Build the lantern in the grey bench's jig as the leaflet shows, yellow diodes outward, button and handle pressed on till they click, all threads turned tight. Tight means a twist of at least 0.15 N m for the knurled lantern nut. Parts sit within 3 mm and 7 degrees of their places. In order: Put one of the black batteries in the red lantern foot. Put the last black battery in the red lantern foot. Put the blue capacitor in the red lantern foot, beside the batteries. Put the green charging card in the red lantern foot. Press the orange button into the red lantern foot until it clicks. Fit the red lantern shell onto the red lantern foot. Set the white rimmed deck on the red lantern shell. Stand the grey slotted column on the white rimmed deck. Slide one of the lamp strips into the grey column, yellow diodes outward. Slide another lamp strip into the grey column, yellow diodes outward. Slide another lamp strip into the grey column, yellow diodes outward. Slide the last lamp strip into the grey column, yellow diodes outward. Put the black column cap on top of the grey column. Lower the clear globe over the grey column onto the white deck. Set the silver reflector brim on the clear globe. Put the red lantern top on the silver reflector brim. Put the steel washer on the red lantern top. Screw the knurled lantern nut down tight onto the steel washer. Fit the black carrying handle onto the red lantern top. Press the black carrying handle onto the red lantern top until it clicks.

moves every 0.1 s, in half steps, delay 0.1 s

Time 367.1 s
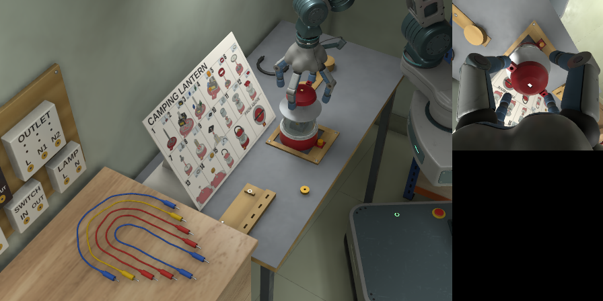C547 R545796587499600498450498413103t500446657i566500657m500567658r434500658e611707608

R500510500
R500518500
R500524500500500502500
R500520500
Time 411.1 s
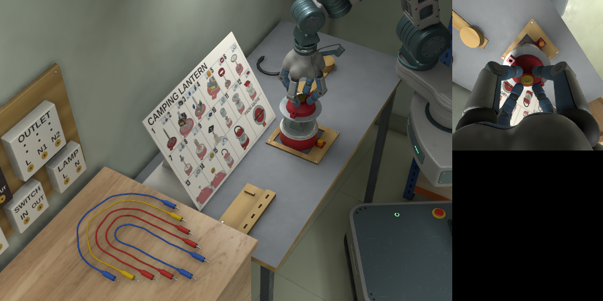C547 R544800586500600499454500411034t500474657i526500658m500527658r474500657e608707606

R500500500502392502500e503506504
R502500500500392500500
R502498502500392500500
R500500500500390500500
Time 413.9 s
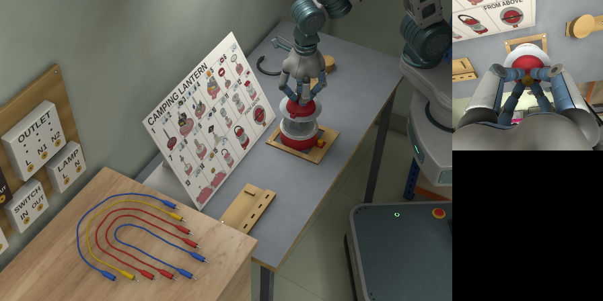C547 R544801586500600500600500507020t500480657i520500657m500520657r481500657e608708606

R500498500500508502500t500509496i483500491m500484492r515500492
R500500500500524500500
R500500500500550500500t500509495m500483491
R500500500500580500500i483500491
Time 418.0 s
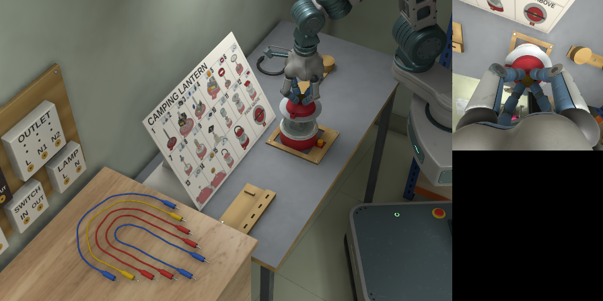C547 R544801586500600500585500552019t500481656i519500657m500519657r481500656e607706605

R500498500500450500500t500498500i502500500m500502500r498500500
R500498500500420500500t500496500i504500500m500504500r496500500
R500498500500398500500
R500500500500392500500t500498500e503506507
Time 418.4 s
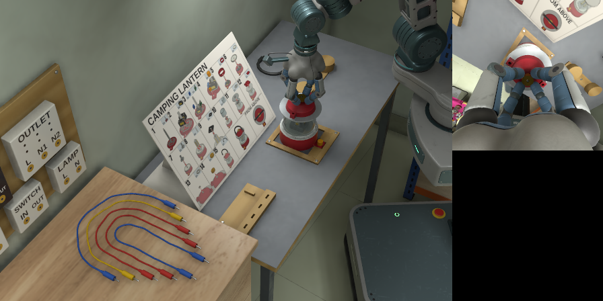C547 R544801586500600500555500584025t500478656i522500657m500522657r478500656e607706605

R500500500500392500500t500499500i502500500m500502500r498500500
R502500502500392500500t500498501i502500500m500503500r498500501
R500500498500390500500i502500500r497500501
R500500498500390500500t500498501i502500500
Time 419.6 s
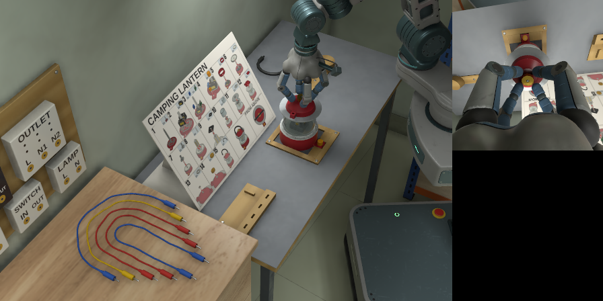C547 R544801586500600500402500478033t500474657i526500657m500526657r474500657e608707606

R500500500500392500500
R500500500500392500500e503508506
R500500500500392500500
R500500502500392502500
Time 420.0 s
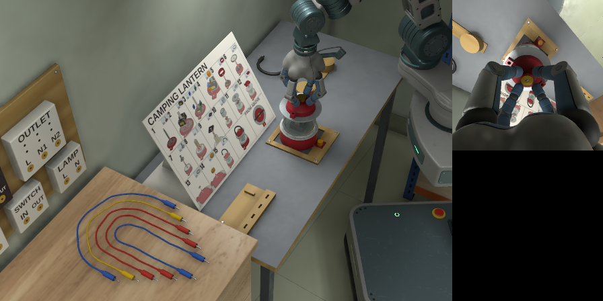C547 R544801586500600500446500416033t500474657i526500657m500526657r474500657e608708606

R500500498500390502500
R500500498502390500500
R500498500502392500500
R500500500500392500500
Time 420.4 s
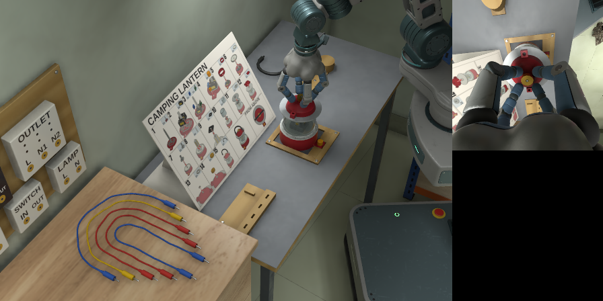C547 R544801586500600500523500403033t500474657i526500657m500526657r474500657e608708606

R500500500500392500500
R500500502500392502500
R500500500500392502500
R500500500500392500500
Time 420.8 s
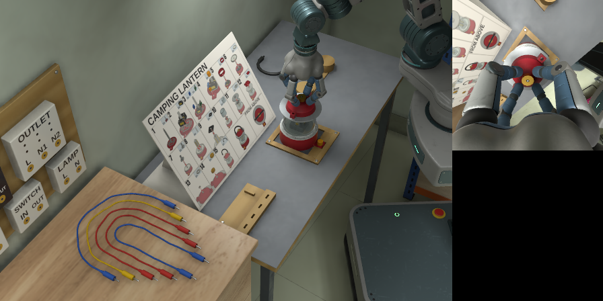C547 R544801586500600500585500447033t500474657i526500657m500526657r474500657e608708606

R500500500500406500500
R500500500500432500500
R500498500500462502500
R500498500500484502500
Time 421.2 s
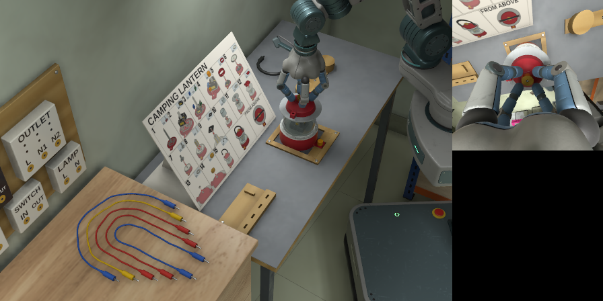C547 R544801586500600500600500504033t500474657i526500657m500526657r474500657e608708606

R500500500
hold
hold
Rt500505500i496500500m500496500r504500500
hold
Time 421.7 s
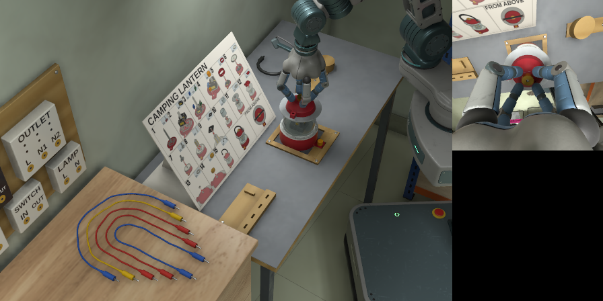C547 R544801586499600500600501508033t500474657i526500657m500526657r474500657e608708606

Rt500505500i496500500r505500500
Rt500504500i496500500m500496500r505500500
Ri496500500m500496500r504500500
Rt500499500i496500500
Rt500504498i495500498m500495498r506500497
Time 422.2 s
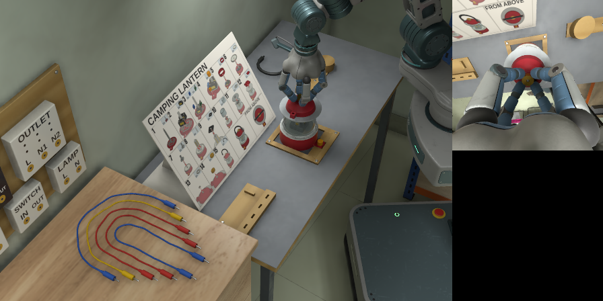C547 R544801586499600500600501508023t500479658i521500658m500521658r480500658e608708606

Rt500511495i486500493m500486493r515500492
Rt500515492i480500488m500481489r521500488
Rt500511495i484500492m500485492r516500492
R500500500500510500500i485500492
R500500500500524500500t500511495i484500492m500484492r517500491
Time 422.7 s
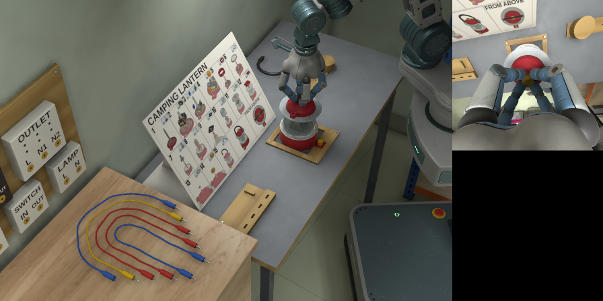C547 R544801586500600500600500507019t500481657i519500657m500520656r481500657e608708606

R500500500500550500500i484500491
R500500500500582498500
R500500500500602498500t500512494i482500490m500483490r519500490e498506502
R502500500500608500500t500514493i480500489m500480489r521500488
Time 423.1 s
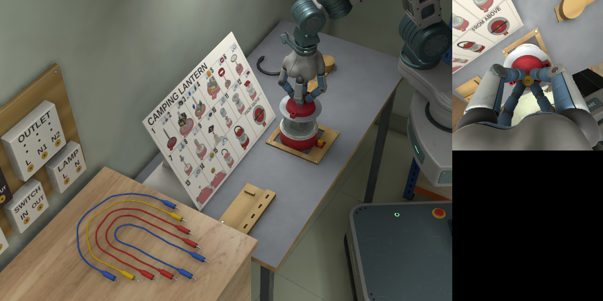C547 R544801586500600500593500463019t500481657i519500656m500519656r481500657e608708606

R502500500500608500500t500515492i477500487m500477487r523500487
R500500498500608500500t500516491i476500486m500477486r524500485
R498500498500608500500r524500486
R500500500498610500500
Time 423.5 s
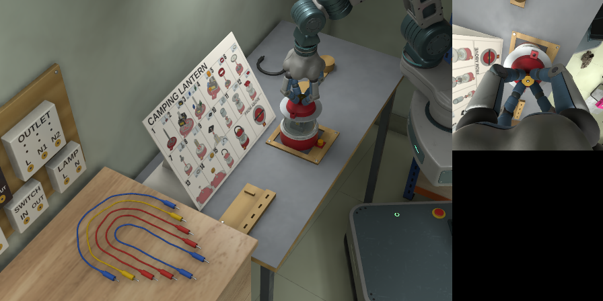C547 R544801586500600500540500408018t500482656i519500656m500519656r482500656e608708606

R500498500498610500500
R500498498500608500500
R500500498500608500500
R500500500500608500500
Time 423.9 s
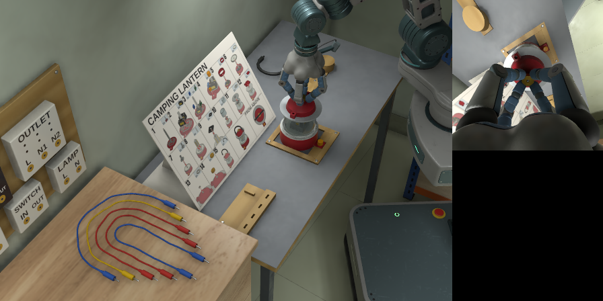C547 R544801586500600500463500407018t500482656i519500656m500519656r482500656e608708606

R500498500498608500500
R500498498498610500500
R500498500498610500500e500504502
R500500500500608498500
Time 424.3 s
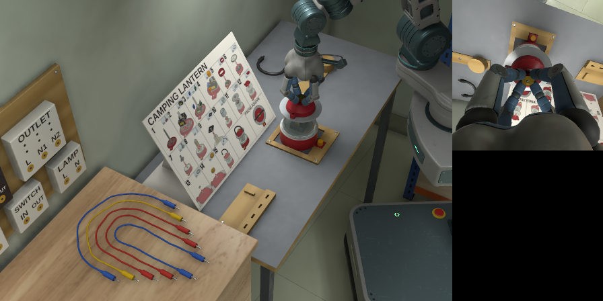C547 R544801586500600500408500462018t500482656i519500656m500519656r482500656e608707606

R500500500500608500500
R500498498498610500500
R500498500498610500500
R500500500500608500500
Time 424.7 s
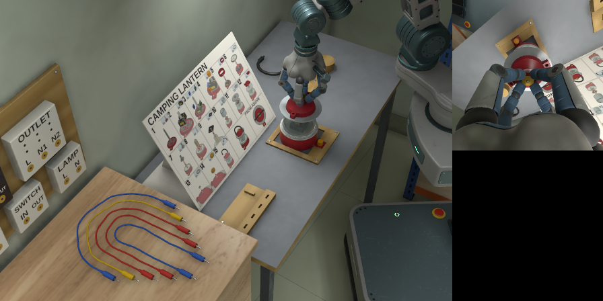C547 R544801586500600500408500539018t500482656i519500656m500519656r482500656e608707606

R498498500500608500500
R500498500500608500500
R500498500498610500500e501502504
R500498500500610500500
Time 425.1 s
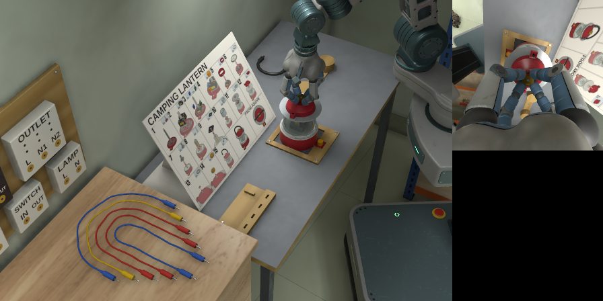C547 R544801586500600500462500593018t500482656i519500656m500519656r482500656e607707605

R500498500500608500500
R500498498500608500500
R500498500500610502500
R500498500500610502500
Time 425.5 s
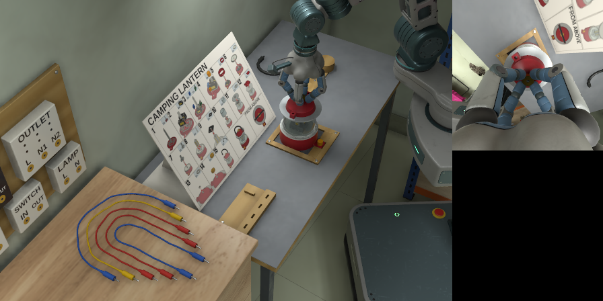C547 R544801586500600500540500592018t500482656i519500656m500519656r482500656e607707605

R500498500500594500500
R500498500500566500500
R500498500500538500500
R500498500500516500500
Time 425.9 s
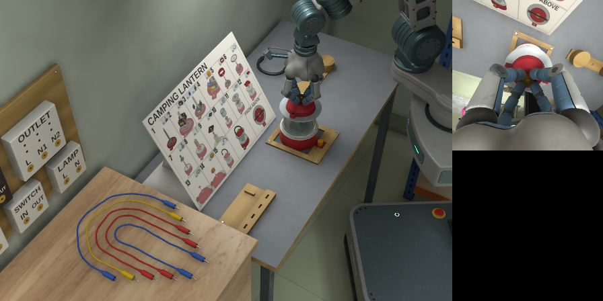C547 R544801586500600500584500554018t500482656i519500656m500519656r482500656e607706605

hold
hold
hold
Rt500515492m500476486
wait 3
R500496500500484500500t500508497i487500494m500488494r513500494
R500496500500464500500t500501500i501500500m500501500r500500501
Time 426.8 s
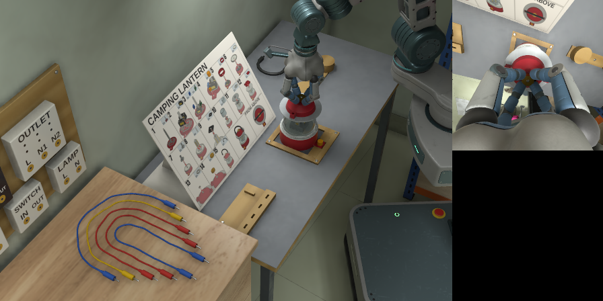C547 R544801586500600500586500551018t500482656i519500656m500519656r482500656e607706604

R500498500500432500500t500498500i502500500m500502500r498500500
R500498500500406500500t500496500i504500500m500504500r496500500e501506508
R500500500500394500500t500496499
R502500502500392500500i503500500
